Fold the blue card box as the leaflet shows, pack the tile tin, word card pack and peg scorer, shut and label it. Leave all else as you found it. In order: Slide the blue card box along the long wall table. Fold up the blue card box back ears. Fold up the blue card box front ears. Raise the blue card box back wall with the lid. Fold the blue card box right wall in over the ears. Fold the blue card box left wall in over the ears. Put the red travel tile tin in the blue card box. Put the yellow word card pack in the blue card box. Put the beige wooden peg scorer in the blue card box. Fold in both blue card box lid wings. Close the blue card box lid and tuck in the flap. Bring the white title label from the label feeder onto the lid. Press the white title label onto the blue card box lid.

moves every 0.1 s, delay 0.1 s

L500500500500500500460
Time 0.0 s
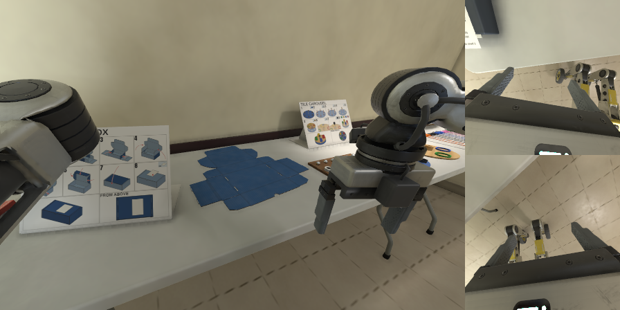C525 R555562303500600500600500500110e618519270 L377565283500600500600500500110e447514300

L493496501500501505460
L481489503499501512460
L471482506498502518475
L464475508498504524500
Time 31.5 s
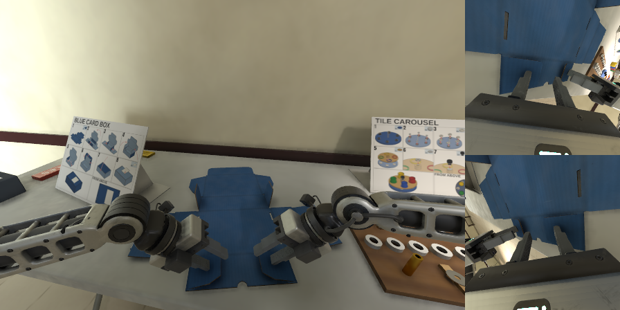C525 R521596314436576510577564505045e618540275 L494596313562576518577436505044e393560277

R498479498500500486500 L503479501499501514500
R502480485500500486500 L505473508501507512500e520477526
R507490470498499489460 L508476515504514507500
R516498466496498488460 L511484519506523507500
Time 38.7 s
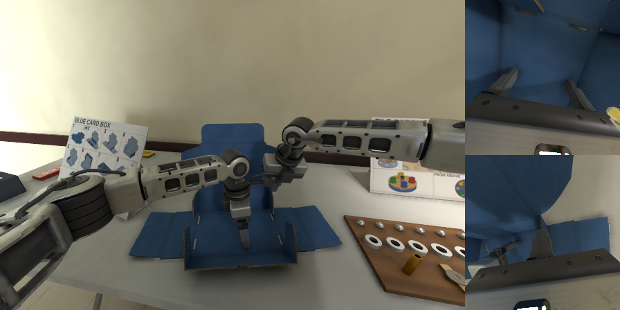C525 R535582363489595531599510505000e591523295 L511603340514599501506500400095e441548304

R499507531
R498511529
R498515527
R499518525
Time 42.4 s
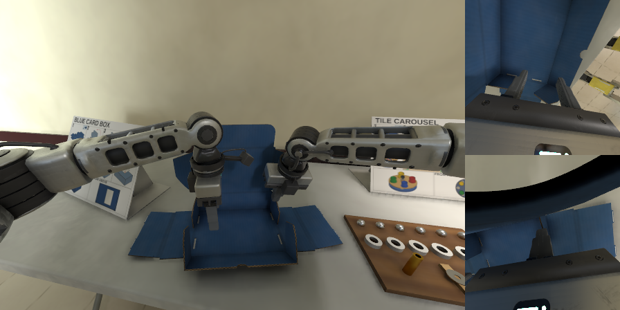C525 R535586353489594532599510505000e597523292 L489578327504600501506501400058e421535300

L470507491499500503500e478499489
L482516497e486505493
L492516500500500501500e494506497
L497511502500500501500
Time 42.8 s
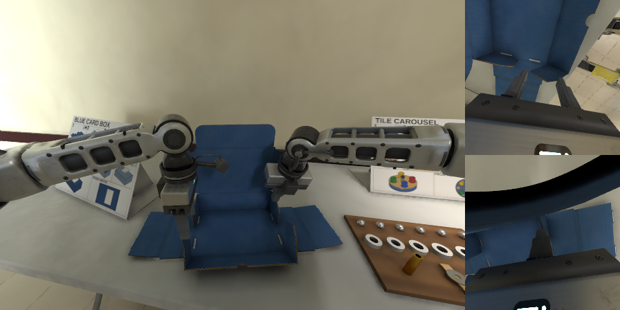C525 R535586353489594532599510505000e597523292 L476580323501600500506500400058e410537295

L499505511
L499504521
L499506525
L499509524
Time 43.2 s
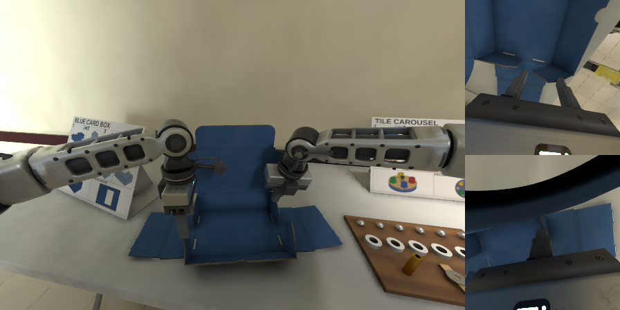C525 R535586353489594532599510505000e597523292 L475582327500600500506500400058e411537296

L499512523
L499513522501500500494
L501515518
R500503501 L504516514
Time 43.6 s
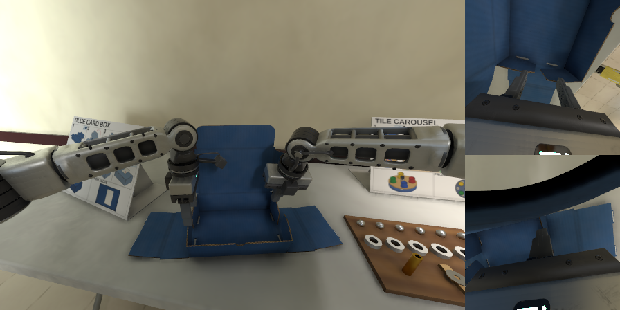C525 R535586353489594532599510505000e597523292 L475584337500600499506499400058e415538298

R499497501 L504512508
R500491501 L502509502
R513490501
R530494499
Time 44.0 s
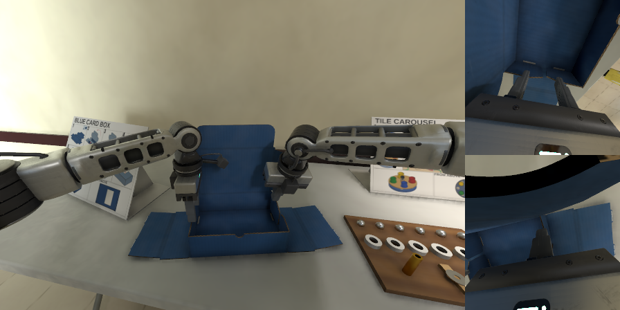C525 R535584353489594532599510505000e597522292 L476586341500600500506500400052e418539299

R542499497498500502500
R547502496495499503500e529506477
R549507495494499503500e526506477
R549510494494499503500
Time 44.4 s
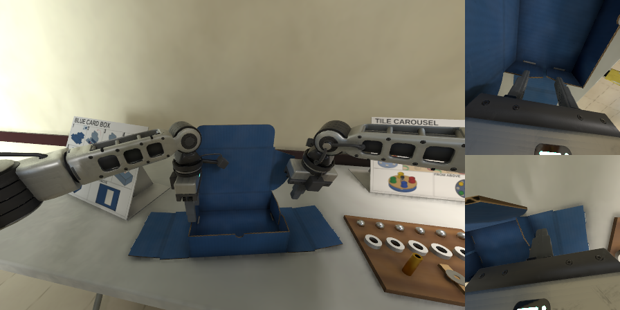C525 R551583352486595529599513506000e608524284 L476586341500600501506501400052e418539299

R548513494494499503500
R546517494494499503500
R537524495495499503500
R526530496496500502500
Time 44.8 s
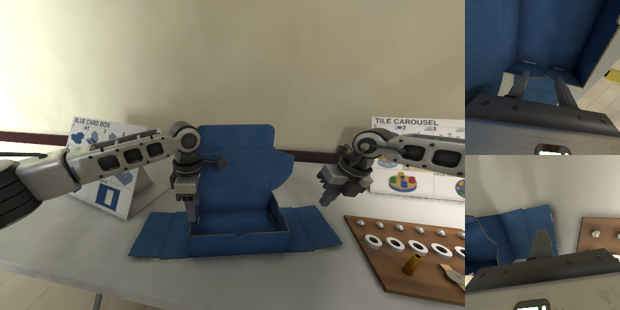C525 R572588349481596520598518506000e617529275 L476586341500600501506501400052e418539299

R512530497497500501500
R502526499
R499515500
hold
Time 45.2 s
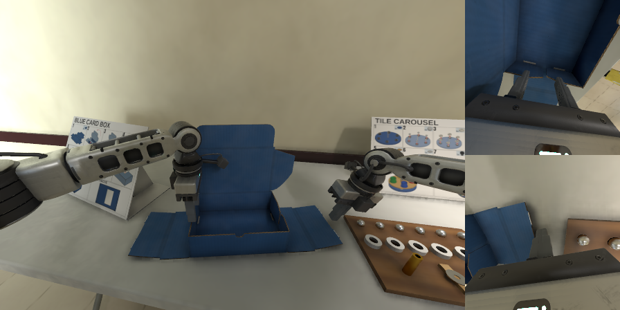C525 R579600347478596516598521506000e619534273 L476586341500600501506501400052e417539299

R500501500
hold
hold
hold
R491503501500500501500
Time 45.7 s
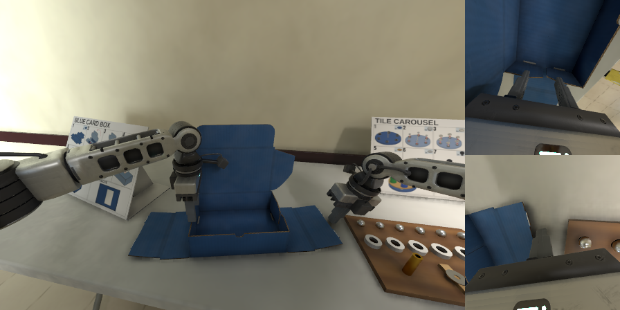C525 R579602347479596516598521506000e619534273 L476586341500600501506501400052e418539299

R484505501500500502500
R485502500500500503500
R490496500500500504500
R490490500
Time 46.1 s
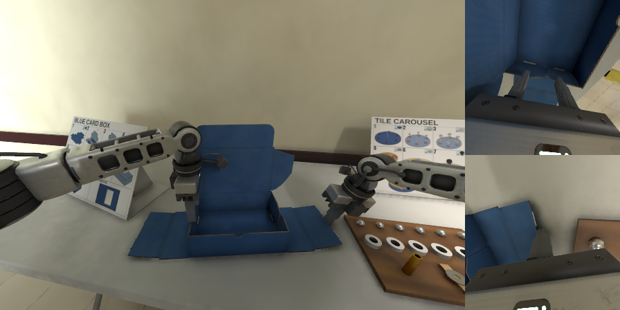C525 R575602347476596516597524505000e618535274 L476586341500600501506501400052e417539299

R491486501e498493502
R489480500500499502500e499490500
R485475500500499503500e498490501
R481472499499500504500
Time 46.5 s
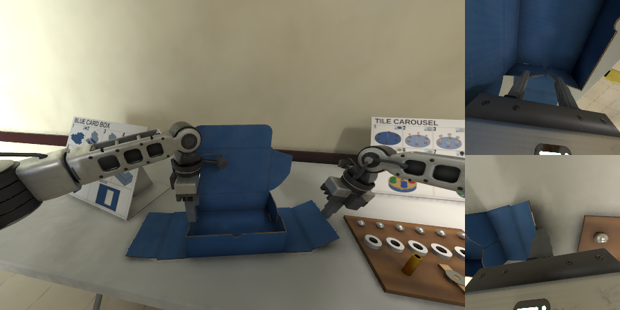C525 R571595347473595516596526506000e618533274 L476587341500600501506501400052e417539299

R476471499499500505513
R476473499500499505500
R477477499500500505531
R479481499
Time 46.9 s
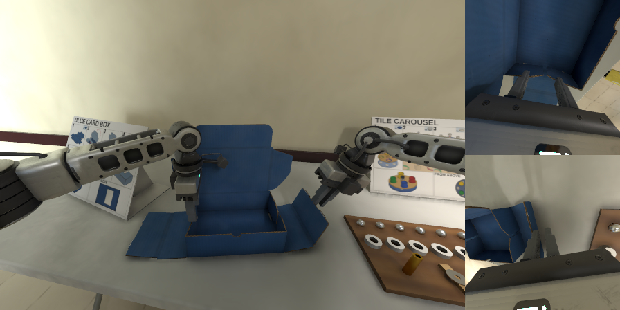C525 R562583346467593516595532506027e617529275 L476586341500600501506501400052e417539299

R480485500500500501523
R479490500
R478496500500500501522
R477503499500500502500
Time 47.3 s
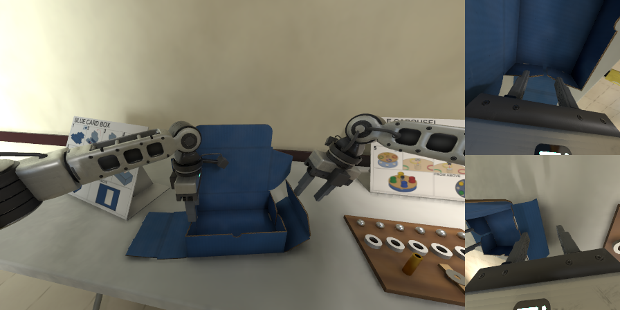C525 R552577346465592516594534505078e613526279 L476586341500600501506501400052e418539299

R477509499500500504506e493500508
R476513499499500504500
R474515499499499504492
R472514499499499504500
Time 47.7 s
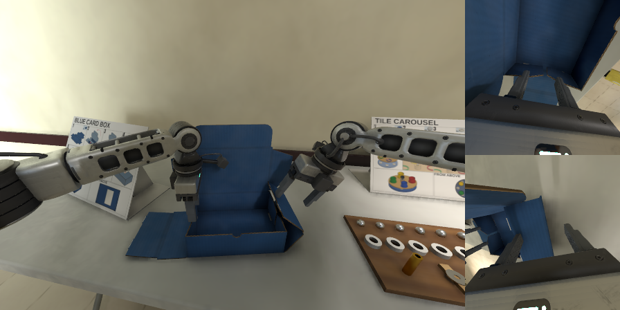C525 R541582345460590515592540505076e610527282 L476586341500600501506501400052e418539299

R473511499500500502475
R477507499501501500500
R482506499501500499500
R489508500500500499500
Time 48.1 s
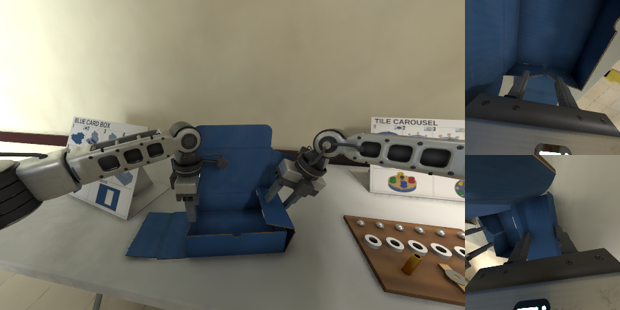C525 R532583345458589517591541505050e607528286 L476586341500600501506501400052e418539299

R496510500
hold
hold
R517506501498499500534
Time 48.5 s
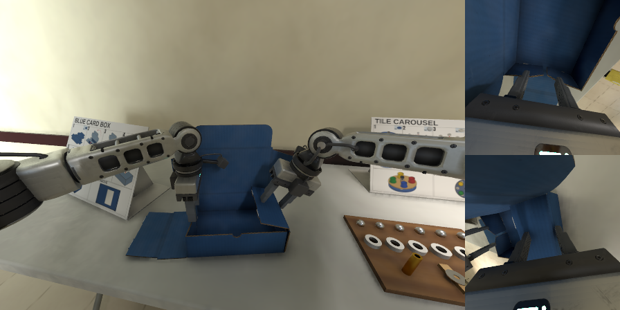C525 R530582345459590517591541505050e606527287 L476586341501600501506501400052e418539299

R528503502498499500526
R511505501
R487505500500500501474e494497505
R478506500
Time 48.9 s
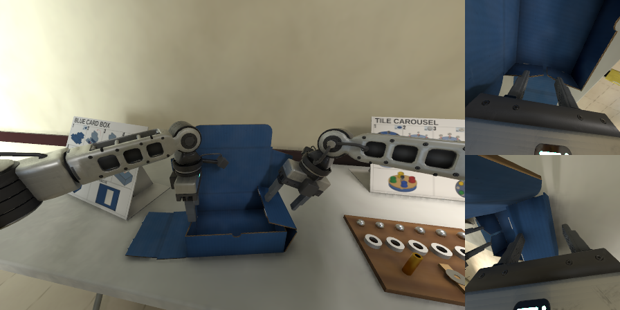C525 R534584345458589515591542505050e607528285 L476586341500600501506501400052e418539299

R483504500501501499500
R490503500
hold
hold
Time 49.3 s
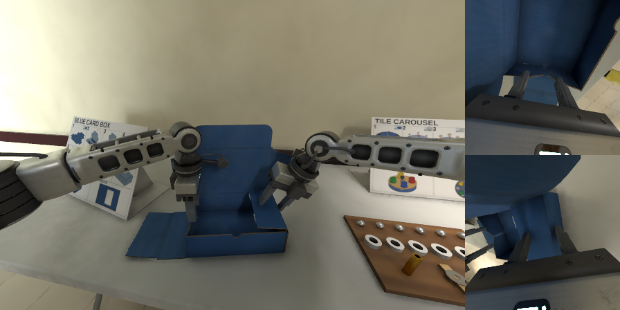C525 R529585345459590517591541505050e605527287 L476587341500600501506501400052e417539299

R497505501503501493496
R496508502507502485493
R495511503508502482500
R497513503508501483497
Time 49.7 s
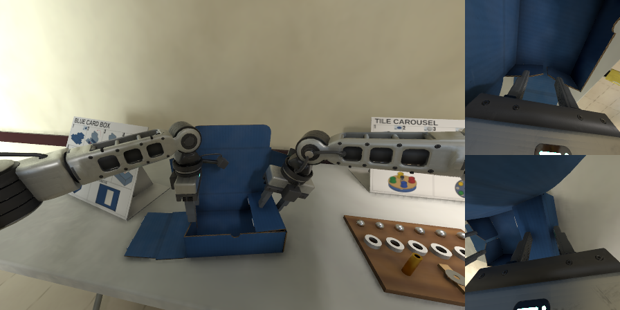C525 R529586345474594524596526505044e601524289 L476586341500600501506501400052e417539299

R498517503508501483500
R499520503509501483500
R501522503511500486500
R504521503512500490500
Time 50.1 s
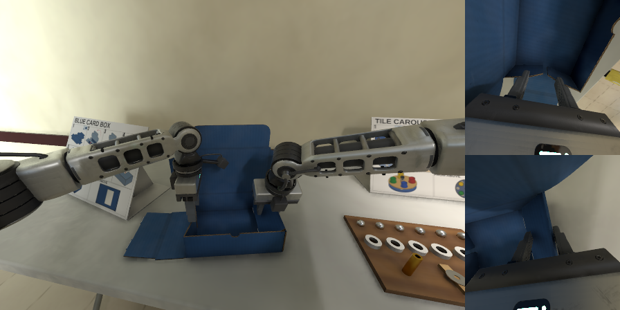C525 R529592346499593537600499506042e591519294 L476587341500600501506501400052e418539299

R509515503511500491500
R512507504509499490494e492495502
R512502504506499491500
R511501503502500492477
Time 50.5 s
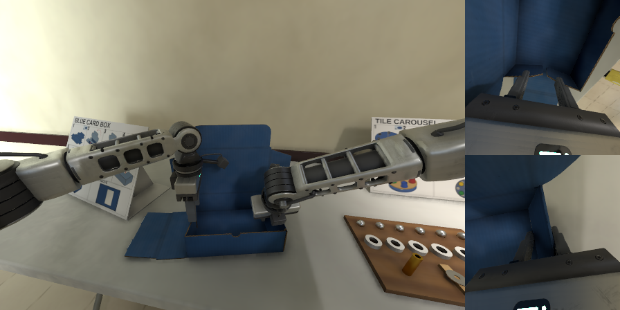C525 R532597347511585551598484506036e586517296 L476586341500600501506501400052e418539299

R509501502500501496500
R503502501500501500490
R502502501500501503490
R502502501499501506500
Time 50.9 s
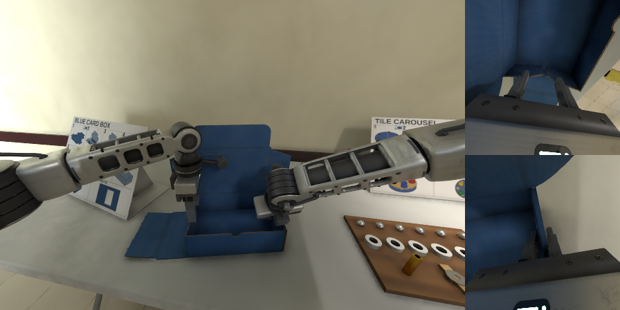C525 R534597347510585551599485506017e587517295 L476587341500600501506501400052e418539299

R502502501
R503502501500501499500
hold
R503501501500501497496
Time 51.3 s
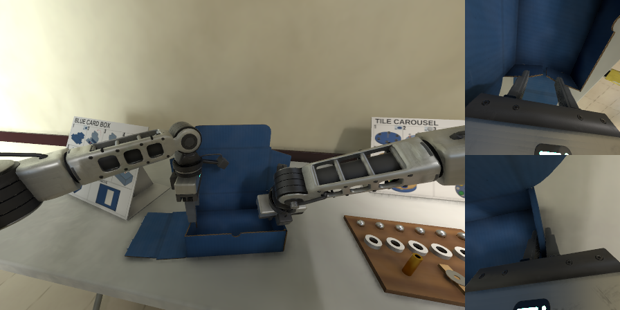C525 R534598347504586550599492507013e591519294 L476587341500600501506501400052e418539299

hold
hold
hold
hold
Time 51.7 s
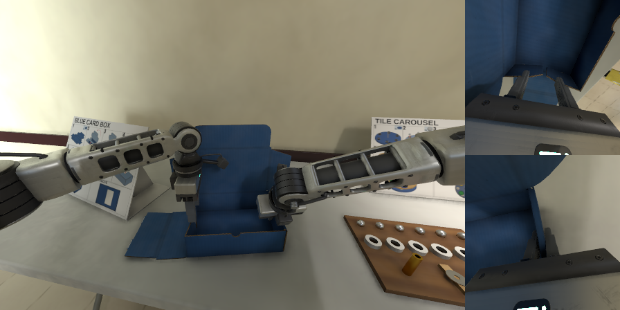C525 R534598347504586550599492506012e591519294 L476587341500600501506501400052e418539299

R503507501500501497509
R503513501
R503517501
R502519501
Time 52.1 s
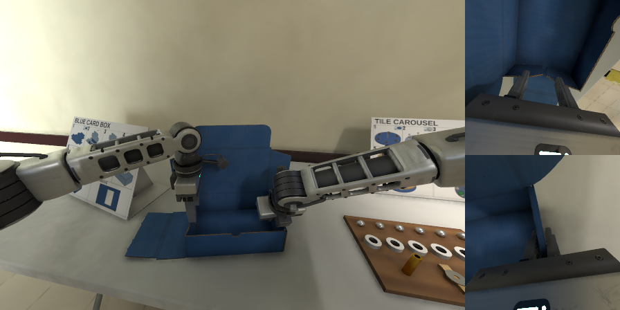C525 R534599347504586551599491506014e591519295 L476587341500600501506501400052e418539299

R502519500
R502521501 L501506500
R502520501 L502500500
R502518501 L501494500
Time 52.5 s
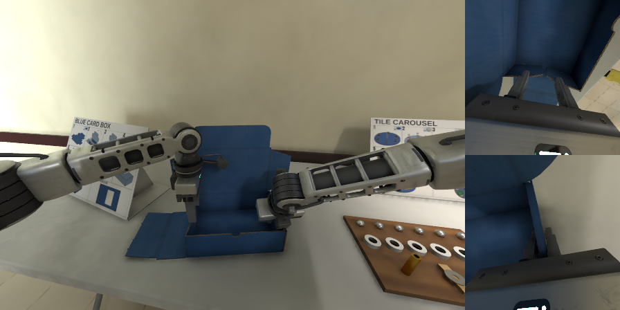C525 R534601347505587550599491506015e590521296 L476587341500600501506501400052e418539299

R502512501 L488491501
R502506502 L472491502499498500500
R502505502 L466495502499486497500
R501505502 L467499502500472495460e472500484
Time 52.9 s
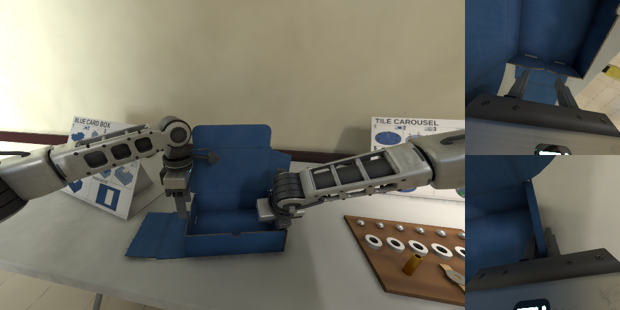C525 R534601347505587549599491506015e590520295 L466583341502600500515500401052e411538295

L467503502500466494460e470502481
L467504501500466493460e471505480
L467506499500466493477e472505478
L467508499499466494500e473504476
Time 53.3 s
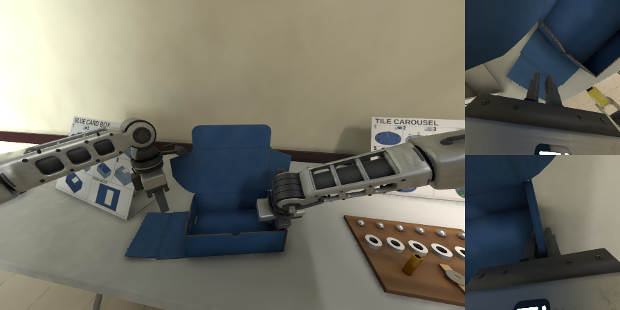C525 R534601347505587549599491506015e590521295 L452584341511599504562496421001e398540286

L467508499499466494500
L467509498499465493500
L468511497500465493500
L470514497500466494500
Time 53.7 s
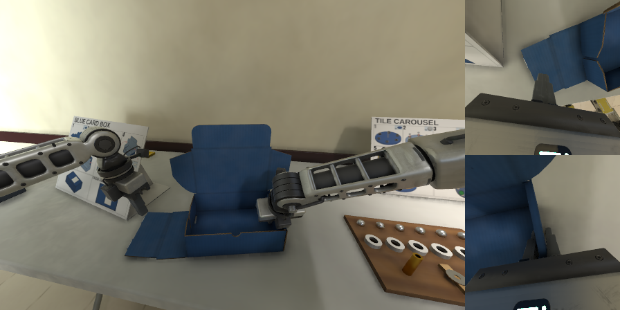C525 R534601347505587549599491506014e590520295 L439587340517598510590488458000e390541278

L476520497499466494500
L483525497499468494500
L492527498500480496500
L499525500500492499500
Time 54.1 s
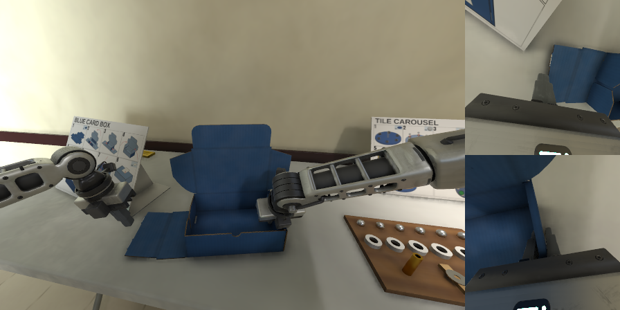C525 R534601347505587549599491506014e590520295 L429598338520596519598479505000e382546266

L501515500
L501505500500500500500
hold
hold
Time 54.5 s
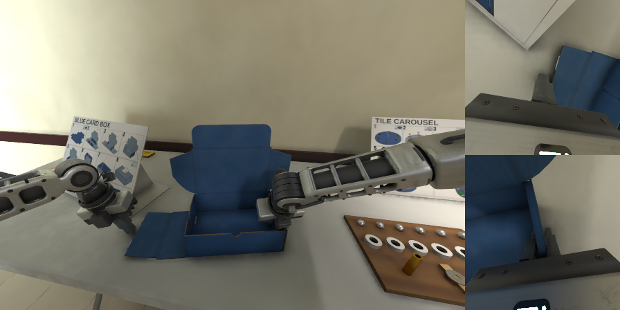C525 R534601347505587549599491506014e590520295 L430601338519596519598479507000e382547266

hold
hold
L500501501
L500501502
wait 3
L508503501500500499500
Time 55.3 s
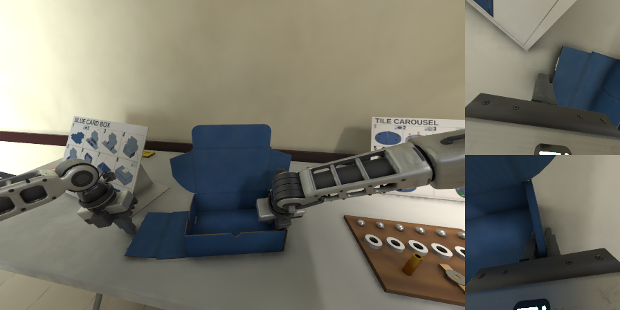C525 R534601347505587549599491506014e590520295 L430602339519596519598479507000e382547267

L515505502500500498500
L514502502500501497500
L510496501500500496500
L510491501
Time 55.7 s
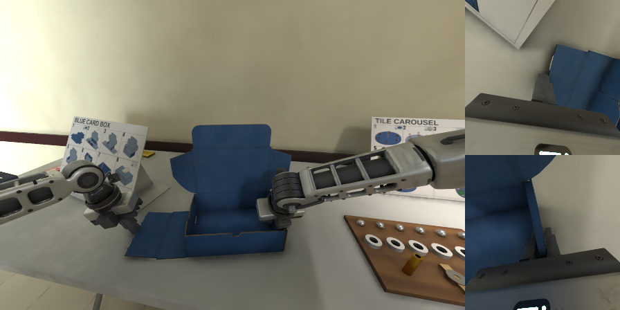C525 R534601347505587549599491506015e591521295 L434602339522596519597477507000e383548268

L511487501500501498500e501493503
L514481501500501497500
L517476501500501496500
L522473501500500496500
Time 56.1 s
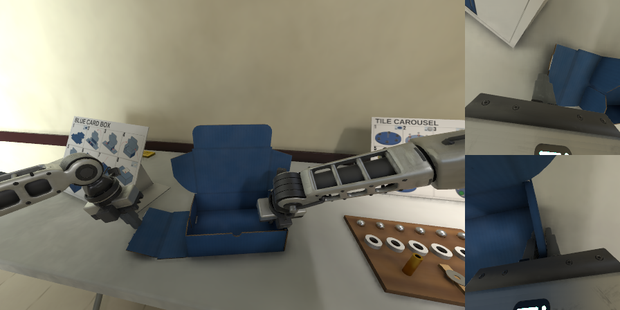C525 R534601347505587549599491506014e591521295 L436596339524595519596475507000e384546269

R500505501 L525472502500500495513
L524474502500500495500
L522477502501500495528
L520481502
